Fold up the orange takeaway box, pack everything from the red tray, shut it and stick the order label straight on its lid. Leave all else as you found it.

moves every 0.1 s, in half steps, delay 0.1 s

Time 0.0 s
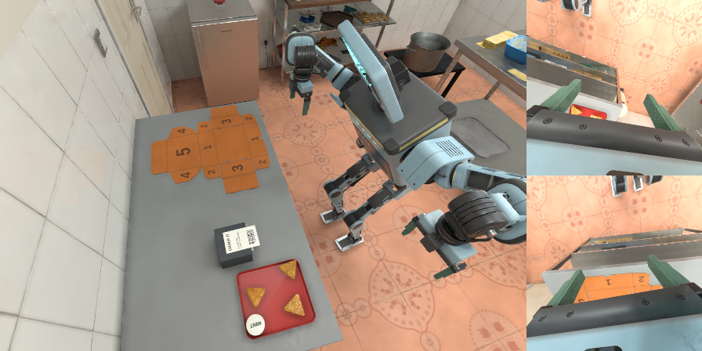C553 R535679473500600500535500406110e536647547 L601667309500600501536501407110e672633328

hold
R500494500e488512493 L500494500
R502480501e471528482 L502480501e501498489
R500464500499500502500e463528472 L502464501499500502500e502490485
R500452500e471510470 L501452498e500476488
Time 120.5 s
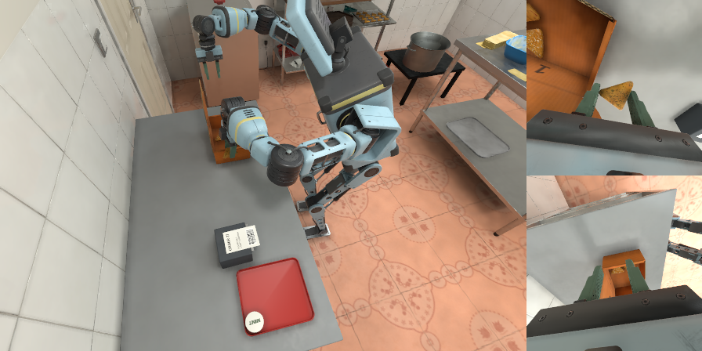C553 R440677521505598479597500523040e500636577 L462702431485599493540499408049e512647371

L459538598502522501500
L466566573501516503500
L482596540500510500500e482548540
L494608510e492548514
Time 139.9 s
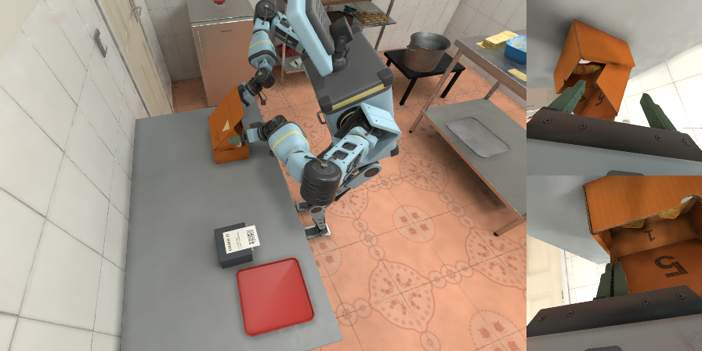C553 R457699494422560482520496402002e500631573 L473692437427559536434455439096e536640347

L483512518478554520500e504486500
L477518524480544519500e485478519
L472524530487528511500e467490530
L466530532495512504500
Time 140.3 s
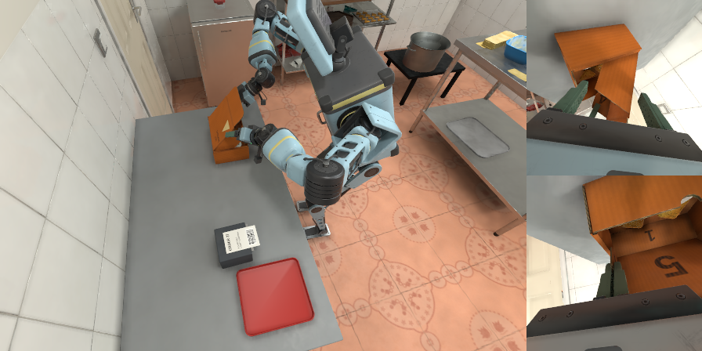C553 R457699494422560482520496402002e500631573 L469694441436555553426437477088e536637347

L474522522
L491510509500500500479
hold
L500500500
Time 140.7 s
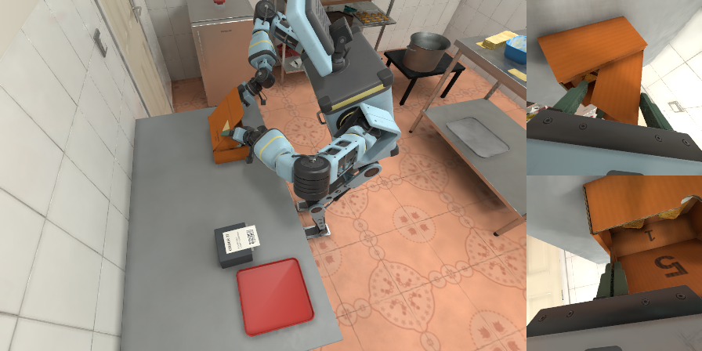C553 R457699494422560482520496402002e500631573 L464699445438556555426435482085e530640351

hold
hold
hold
R497502501501500498520
hold
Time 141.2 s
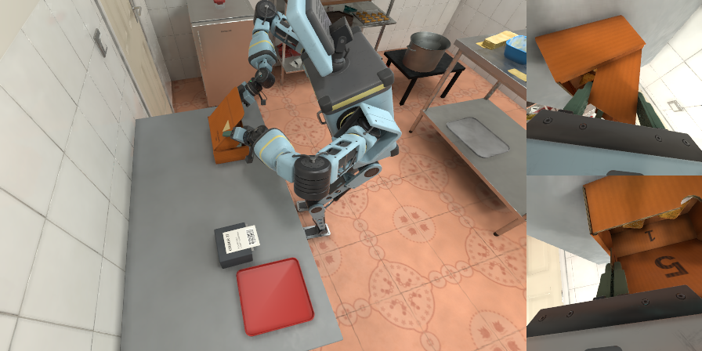C553 R458699494422560482520496402002e500631573 L464698445437555555427434482070e530640351

R497502501
hold
R505494503501500498518
R527472513505494498500e517498530
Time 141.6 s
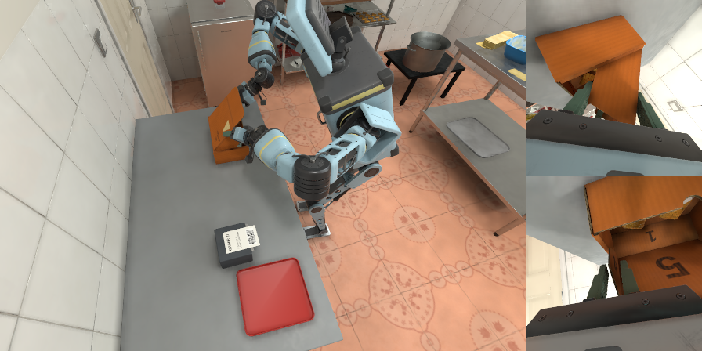C553 R457699494423561482520497402022e500631573 L464698445437555555427434482070e530640351

R535458527512484495500e538492555
R517468544521468491500e558486576
R493484553528456486515e567488577
R484486546529452484500e562482558
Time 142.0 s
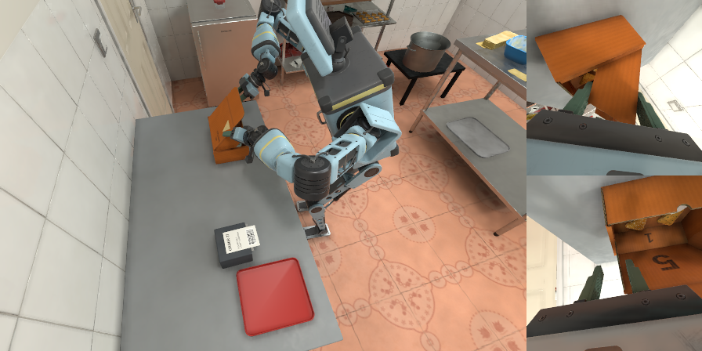C553 R462693499427565478532505405040e508629584 L464698445437555555427434482071e530640351

R483482527529454484500
R484476512528454486500e519488511
R486472497531452485500e497500498
R488468489531450485500e478510486
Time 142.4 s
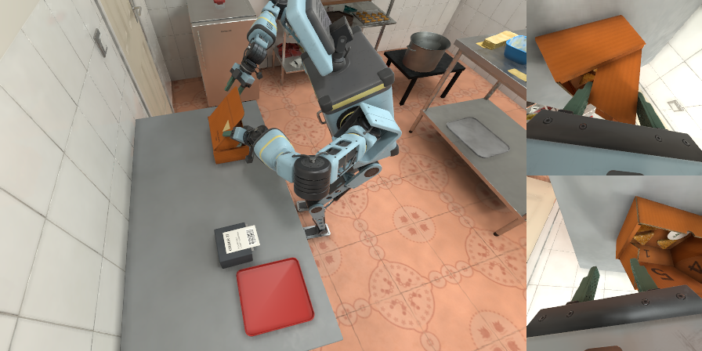C553 R458689507444578472563519425055e517626592 L464698445437555555427434482070e530640351

R486464483535446483500e465514473
R485460482538442482500e456512459
R485460482538440482500e458494444
R485456482538440482500e463476431
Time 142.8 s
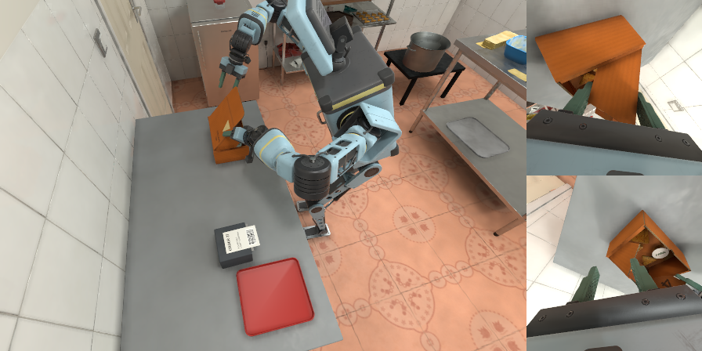C553 R455681504465590475589524461055e510628586 L464698445437555555427434482070e530640351

R486454476538440482500e464470418
R487456465537442484500e464470404
R497468436529456489500e468474397
R513480404518472492500e474478391
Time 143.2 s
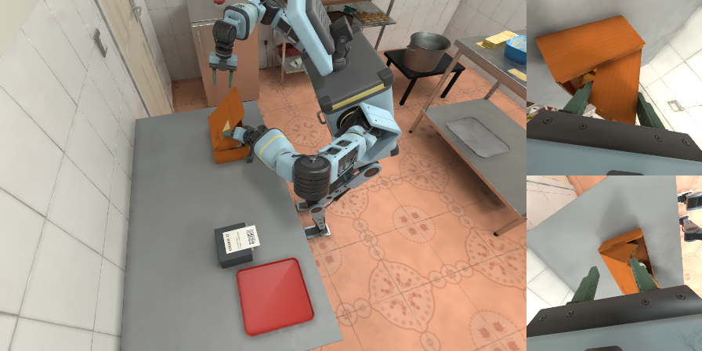C553 R452671498485598491598516509055e502622569 L464698445437555555427434482070e530640351

R524492387509486496500e479484394
R530502389e487490408
R537518422500500504500
R542536466499502511500
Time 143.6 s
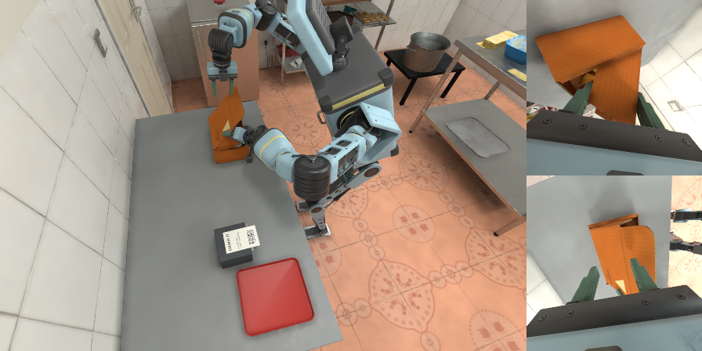C553 R457669476490599498597510524055e498619546 L464698445437555555427434482070e530640351

R539548496497502514500
R529558505494500515500
R510568503494500519500e501506523
R489570499494500524493
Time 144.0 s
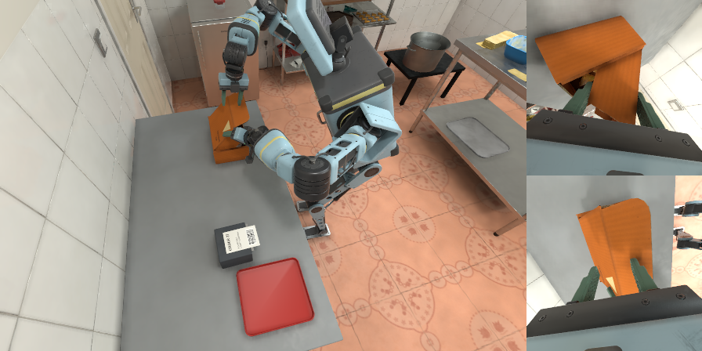C553 R465678472481598496595520523055e498619548 L464699445437555555427433483071e530641351

R472558496497500517500
R466546495500500504500
R473528494501500498500
hold
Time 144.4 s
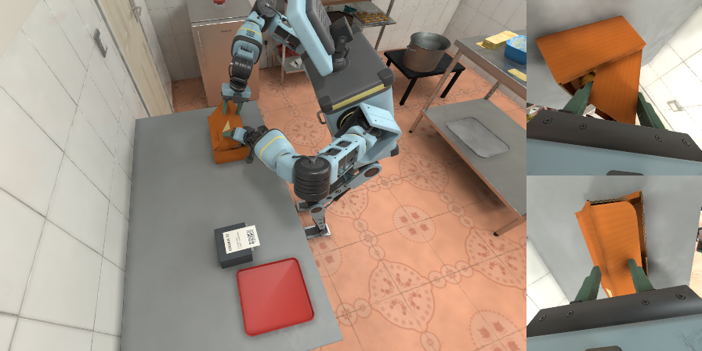C553 R462689471470595493593530522048e496622548 L463699445437555555427434482071e530641351

hold
R495504502
hold
hold
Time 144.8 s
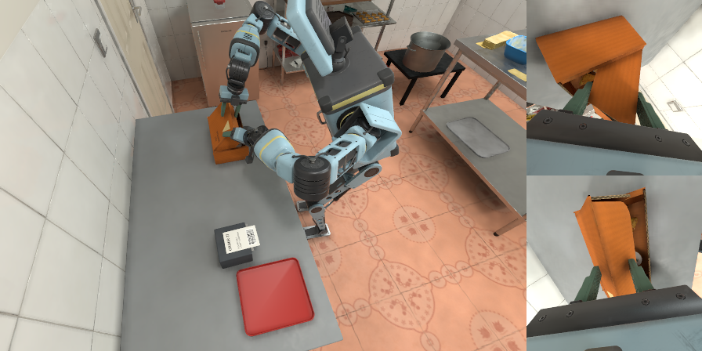C553 R460690470471596494593529522048e496623548 L463699445437555555427434482071e530640351

L502502501499502497523
hold
hold
hold
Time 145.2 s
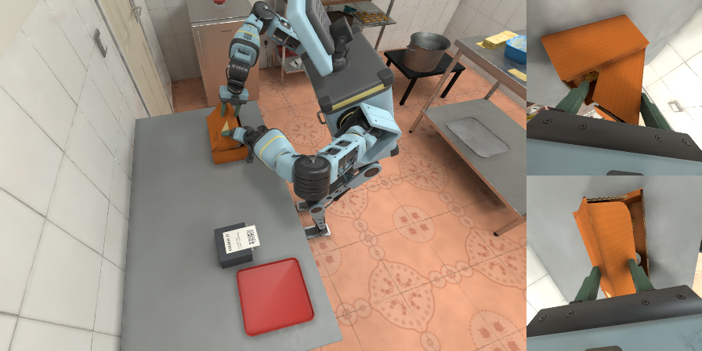C553 R460691470471596493593529522049e496623548 L464699445438556555426435482092e530640351

L501498498
L517484478500498500500
L537466450498496499460
L546468418493492501460e588492441
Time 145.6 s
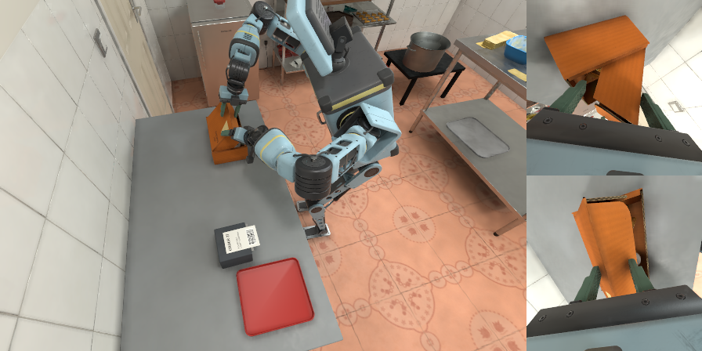C553 R460691470471596493593530522049e496623548 L465697443438556555426435482094e533639350

R500504500499500502500 L546484393487486499460e602534429
R507520504496500519500 L543498378481482496465e608562430
R515540506492500539500 L539502373479480497500e610568442
R520554509489498549500 L534506370476478498500
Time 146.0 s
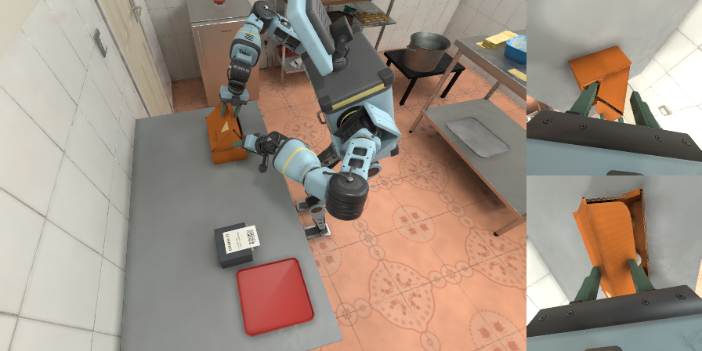C553 R461692470466594492591535522049e496622549 L475693422434561544427434481053e554643336

R520556509490498547509 L530506365476478498500
R519542506497500514500 L529504363479478497500
R519524504507500472500e497504501 L533506363479478497500
R519514504511500447500e497506501 L539504364477478496500
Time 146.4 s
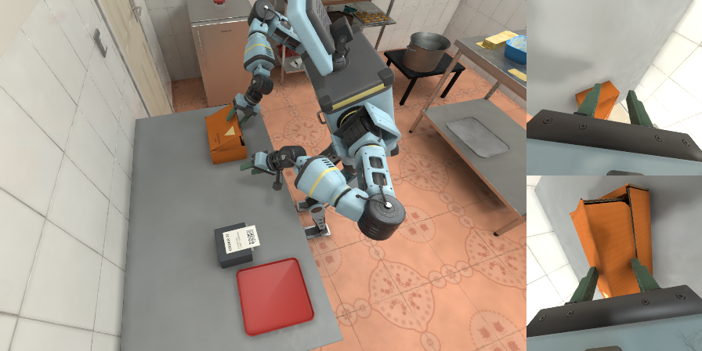C553 R465702472443581486578559519058e496622549 L483694394430567523429432481045e578656329

R519510504513500441500 L545502370477478496500
R519512504513500441500 L551504373476478498500
R517516503513500441500 L552504374476478498500
R518522501514500442500 L551502373477476496500
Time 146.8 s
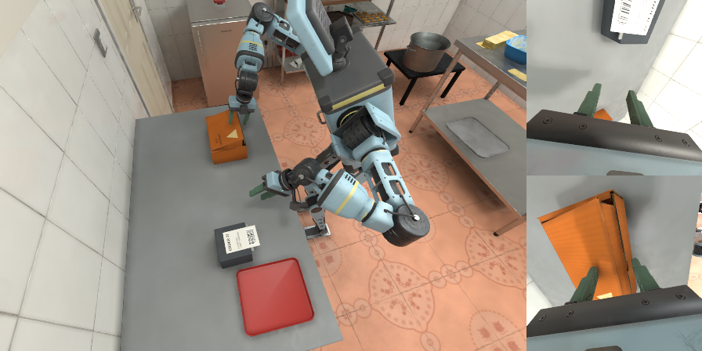C553 R469704473478597495595523523058e494626548 L493695367429571502430431481045e599669330

R518528501513498443500 L545502374479478497500e564536524
R513522501509498459500 L531502412485486498500
L513500461494492499500
hold
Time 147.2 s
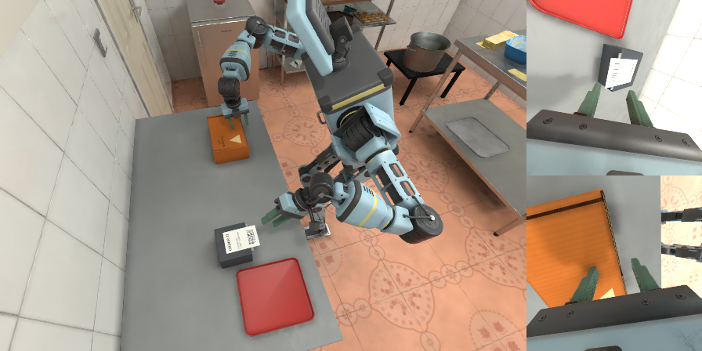C553 R472709473514599504596485523058e489636542 L503695343431571483432429481045e612677335

R504506500
R504504500500500496460 L497502501499500502500
R497474510499500497460e505486507 L488526500496500516500
R486438522500498500460e514466519 L477554501489500535495
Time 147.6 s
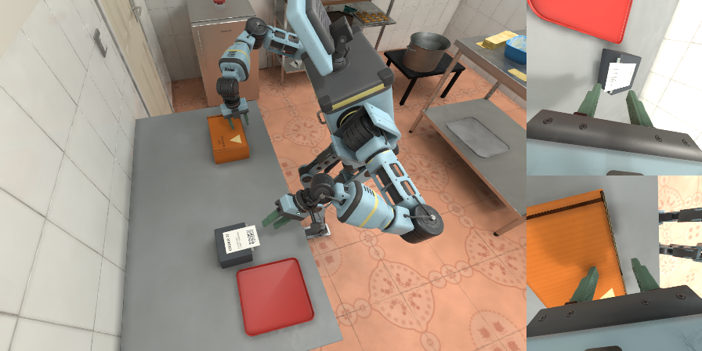C553 R472709473515599504596484523058e489636542 L503695342432570481432429481045e613677335

R463436546498500503460e513474537 L469556501488502542500
R441464568496500507470e510490552 L463542500490502538500e513520510
R428486583498500508500e509502558 L456526496492502530500e490506497
R424490586497500510500e509504553 L456514493494502524500e478500490
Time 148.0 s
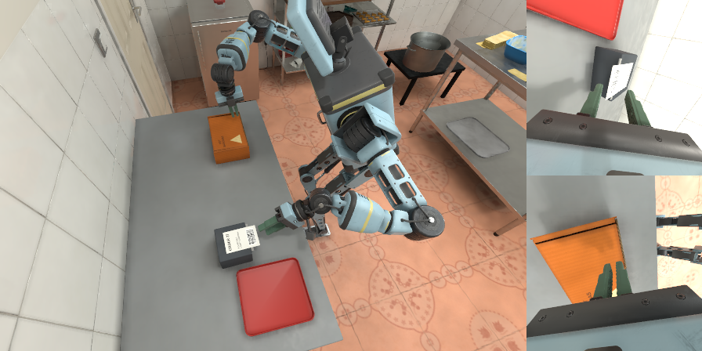C553 R464698483512599503596487524001e492631550 L497706342416548476453413487040e618682338

R428492583497500510500e509506549 L470504492497500514500e480500491
R428488583499500511500e510506544 L490502497499500506460e493500496
R427488585499500511500e509508537 L500500500
R428490583499500511500e510510535
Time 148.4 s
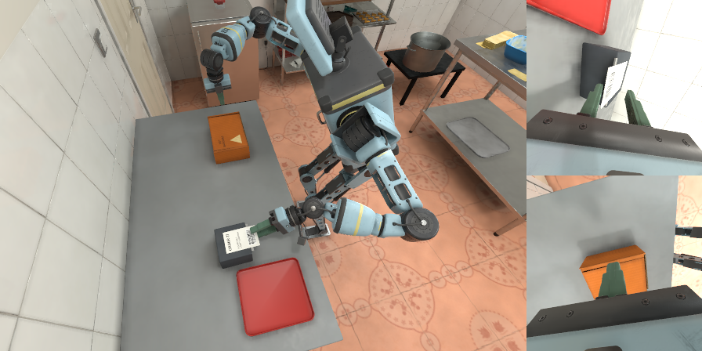C553 R448696501505600501597495524000e494633561 L490708340411537475464407490035e614682337

R451494555498500508500e506506522
R482498520e502502508
R497500501
hold
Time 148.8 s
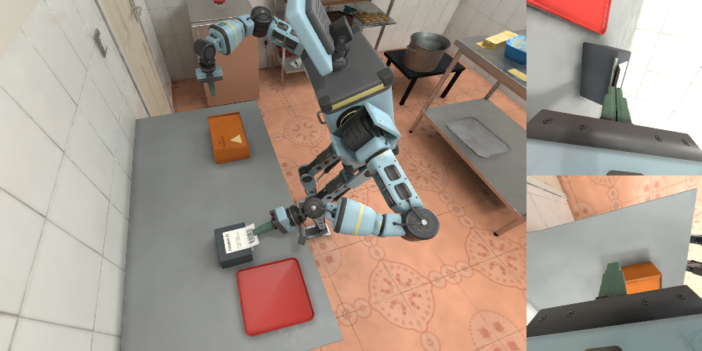C553 R438695514500600500597500524000e495634566 L490708341411538475464407490000e614682337

L498496499
L500454500
L500404504e498472492
L490400531e473466483
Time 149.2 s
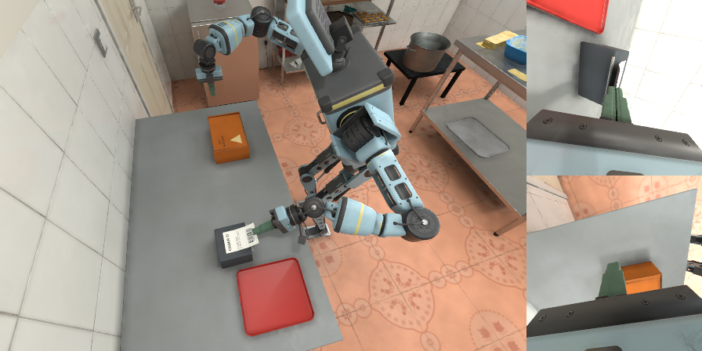C553 R437695513500600500597500524000e495634565 L490704340411537475464407490000e614681336

L469426560e434452470
L441460584
L425486598
L426500612502502501500e341416485
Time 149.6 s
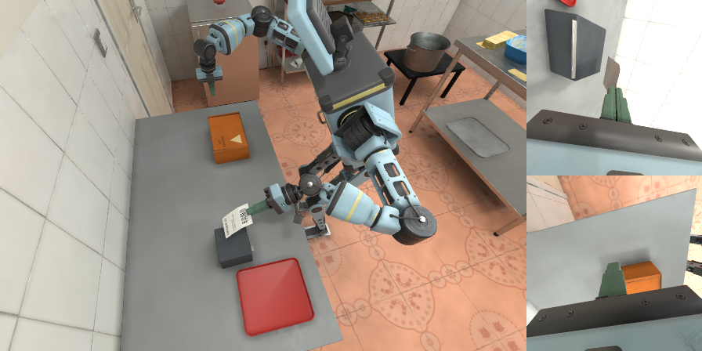C553 R438695513500600500597500524000e495634565 L483687352411538475464407490000e601670330

Re499504502 L432502625e328428504
L447502635e321442528
L459504647e321448549
L475502651500502500500e328454573
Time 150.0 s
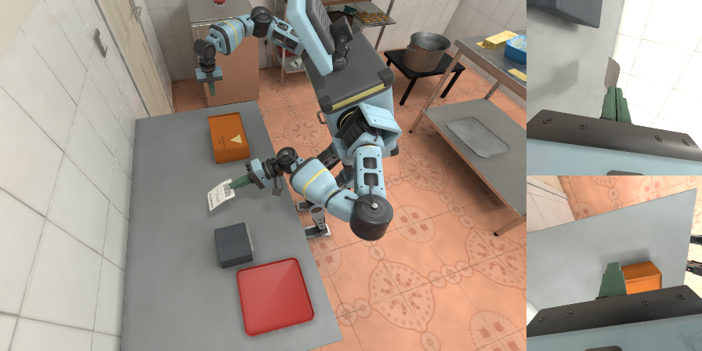C553 R437694513500600500597500524000e495634565 L469687377411538476464407490000e564654331

L493502656e333464597
L512502655e348474612
L526502643503502499500e376486619
L531502629e398496621
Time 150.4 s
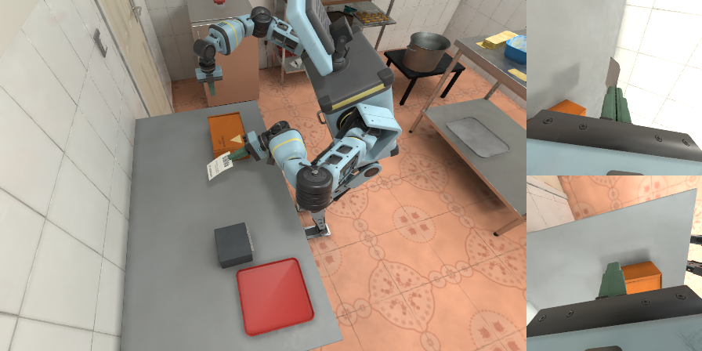C553 R437695513500600500597500524000e495635565 L466688410410537476464407491000e529647351

L523500618e415500622
L508504617e430490628
L490500625e447456644
L480506631e468434652
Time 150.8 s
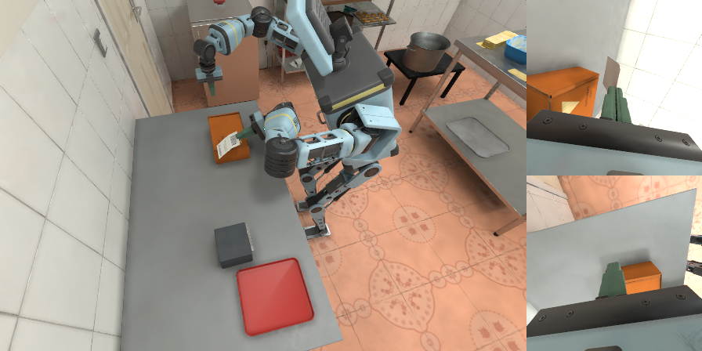C553 R437694513500600500597500524000e495634565 L471688437410537477464407490000e509645378

L476502633498502499500e490426657
L476502629e499460641
L476500629e501496622
L481504604e501514592
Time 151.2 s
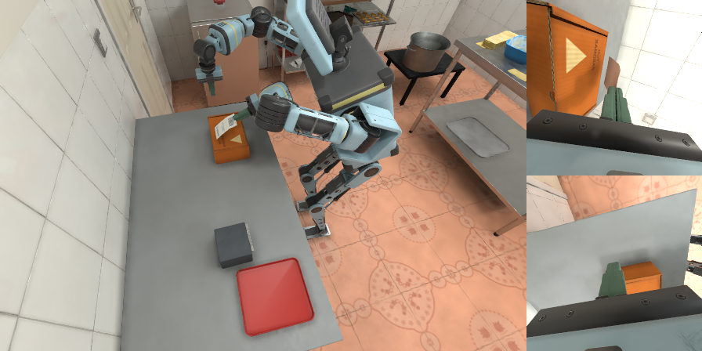C553 R438695513500600500597500524000e495634565 L465688466410537476464407491000e505633411

L490500554e501512544
Le499506506
R501500498 L501502498
hold
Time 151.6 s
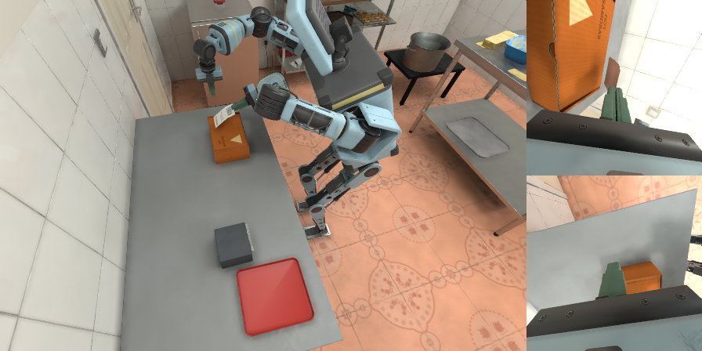C553 R438695513500600500597500524000e495635566 L463688480410538476464407491000e505635423

hold
R509506455494498499500 L503536504
R517510409486498497500e485504462 L506570506500498500500
R519514389482500495500e482508454 L505568503
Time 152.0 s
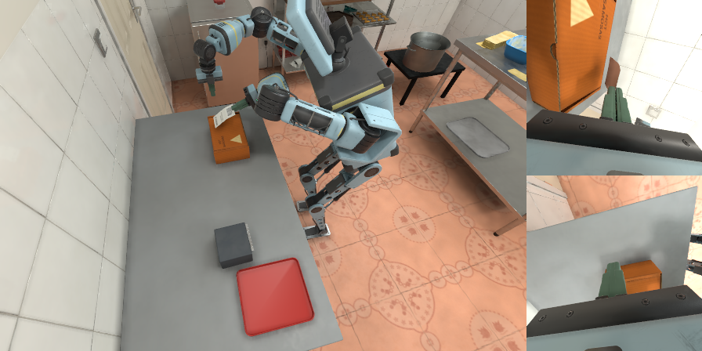C553 R438695510500600498597500524000e494635564 L463691480410537477464407491000e505637424

R519512392481500496500e482510454 L503548502502498501500e492540509
R521512393481500496500e482514451 L501540503
R520514394482500495500e485518453 L502538501
R517536413486500497500e483526456 L500524500
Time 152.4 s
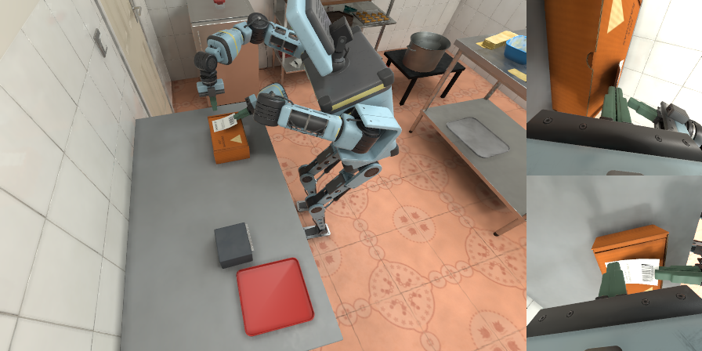C553 R443698486504599485597500524000e491637554 L464704480410537475464407490000e503646427

R511558440489500499500e484532471
R506560469
R500540491
R500522500
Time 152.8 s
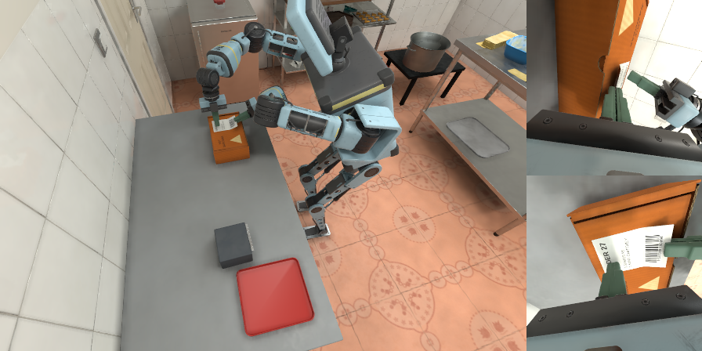C553 R446708472506597477597500524000e488643547 L464707480410537475464407491000e503648428

L500500500501500498510
L500498500
L500496500
hold
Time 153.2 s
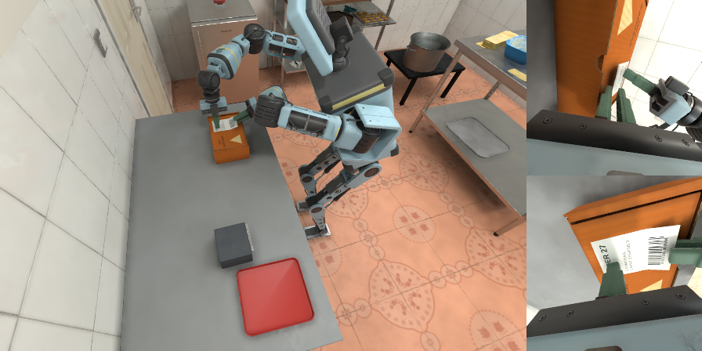C553 R446709472505597477597501524000e488644547 L464706480411537475464407490010e503648428

L506496501
L526492507e499508502
R500508500 L542488503501500498500e497512496
R500498500 L528482458505500482500e495484444
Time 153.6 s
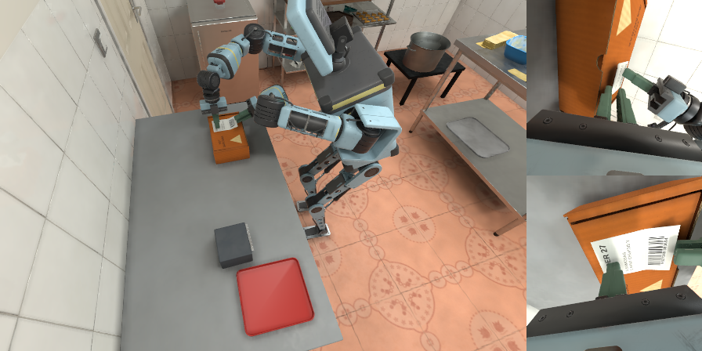C553 R446709472505597477597501524000e488644547 L466705481411538476464407490010e503648428

R505488503 L505476409508500465500e496454383
R535488508 L494472384510500457500e505448347
R561498514 L495472382510500457500
R548512513 L495470382510500457500
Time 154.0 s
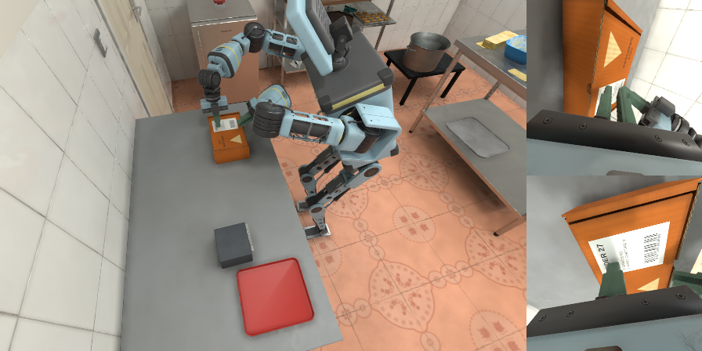C553 R448708472506597477597500524000e488642549 L470701466421557478445418486010e503642407

R517522507 L496472385510500457500
R500516500 L494472384510498457500e559486370
L495470382510498457500
L496468385510498457500
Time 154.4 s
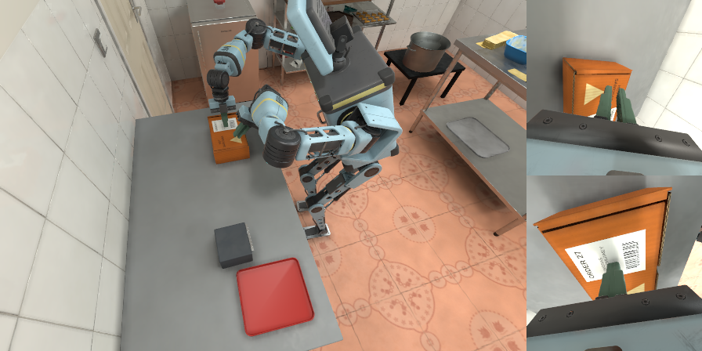C553 R455709474505597476597501524000e489642554 L469694441443581484422441479010e513638374

R497510501 L496470392509500459500
R497498501 L497482432506500473500
R503488502 L499496477
R534490510e511482522
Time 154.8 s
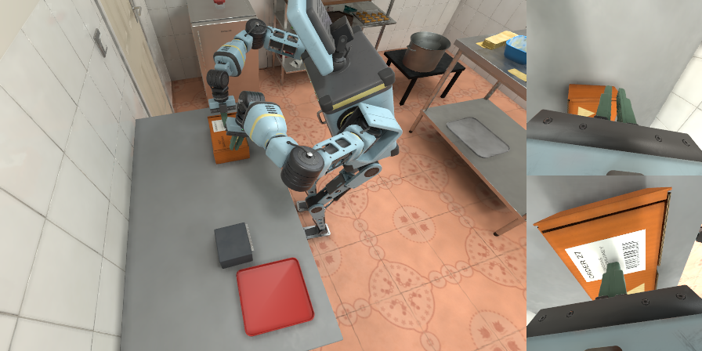C553 R455709474505597477597500524000e489642554 L469688420467594492409466475010e524639358

R562500516e514480536
R550512512
R519518504
R500520500
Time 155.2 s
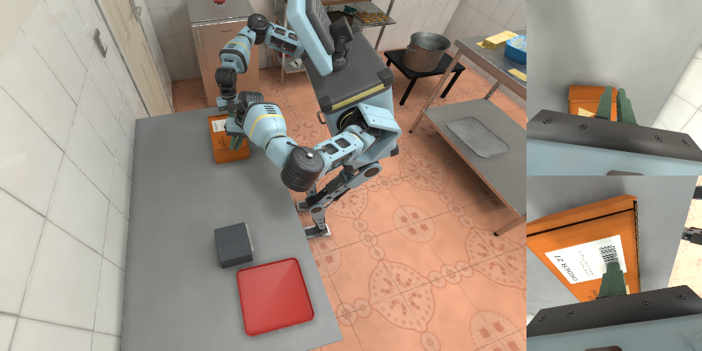C553 R464708476505597476597501524000e491639559 L469688420467594491409466475010e524639358

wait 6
L497500498
hold
hold
hold
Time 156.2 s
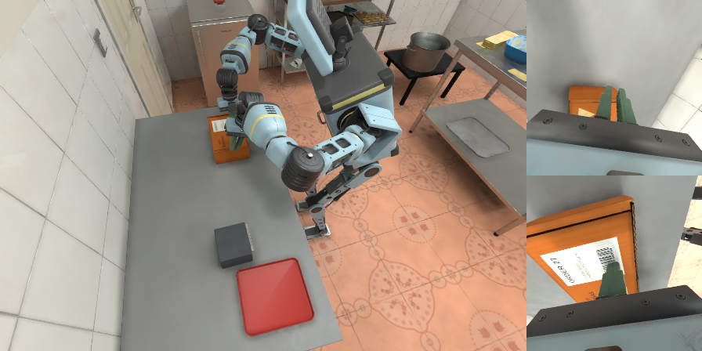C553 R464709476505597476597501524000e491640559 L469688420467594491409466475010e524639358

R494466510503502499540 L498496492500500500540
R489424528505506498540e517460514 L499492486500500500540
R480420564509516500540e529450534 L504488484500500500540
R475446598515524502540 L507488483500500500532
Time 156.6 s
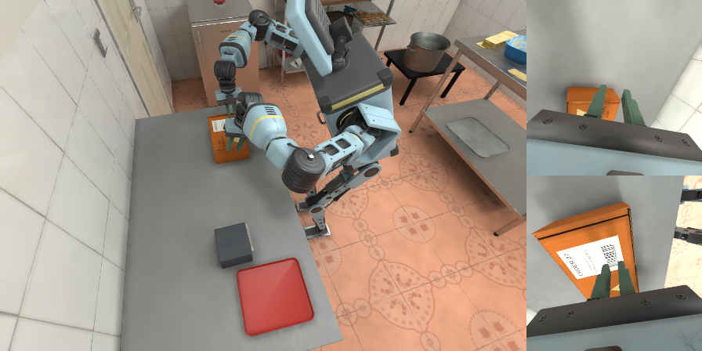C553 R462699481505598479598500521021e493636561 L469687418467594491409466475035e525639357

R470462616520528502531 L506488485
R468464615521528500500 L503488486
R467466617521528500500e529480539 L503488483
R470468607520526502500e528478532 L503490483
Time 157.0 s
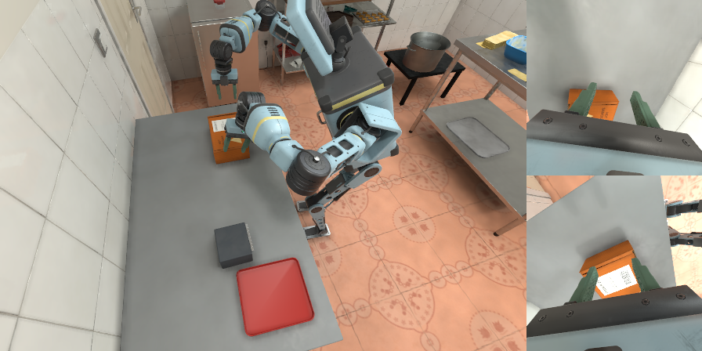C553 R456691505501600492600499500060e500630572 L470684414467594491409466476060e528639354

R482478568513518501500 L501492489
R494494522 L502498497
hold
hold
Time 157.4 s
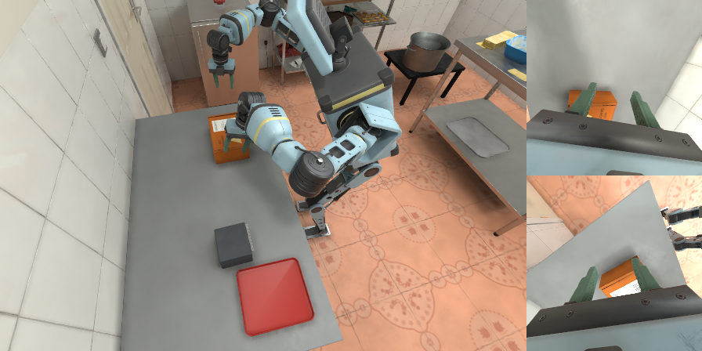C553 R452687517500600500599500489060e503627576 L471683412467594491409466475060e530638353

hold
hold
R500500500
L502500501
hold
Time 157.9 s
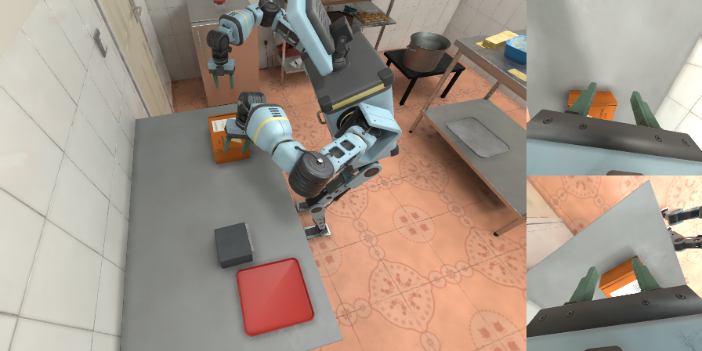C553 R452687517500600500599500490060e503627576 L471683412467594491409466475060e530638353

hold
hold
hold
hold
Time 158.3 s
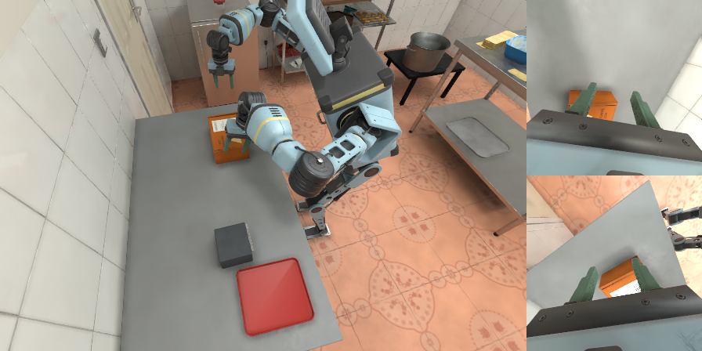C553 R452687517500600500599500490060e503627576 L471683412467594491409466475060e530638353

hold
hold
hold
hold
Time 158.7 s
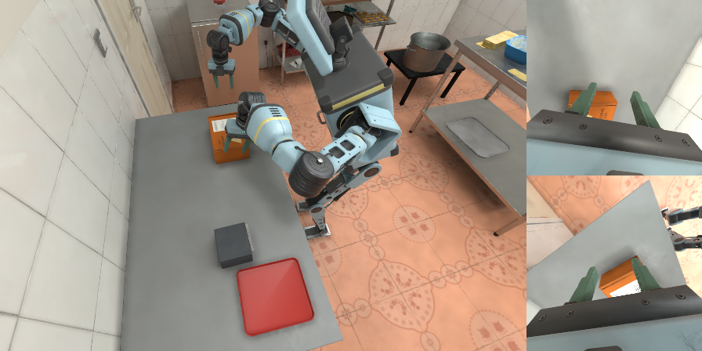C553 R452687517500600500599500490060e503627576 L471683412467594491409466475060e530638353

done
